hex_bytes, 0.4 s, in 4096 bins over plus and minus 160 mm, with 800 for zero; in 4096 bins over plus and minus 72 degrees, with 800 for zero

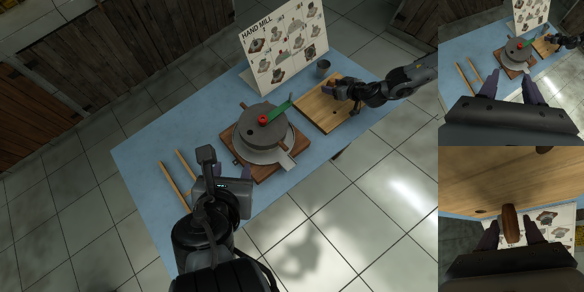R 339 799 607, -35 59 73, -90 1 -44, 52. L -48 425 134, 9 73 67, 99 1 -13, 50. Base. Camera 867, -16 90 41, 98 18 0

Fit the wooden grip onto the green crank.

800800800800800800FF1800800800800800800791800800800
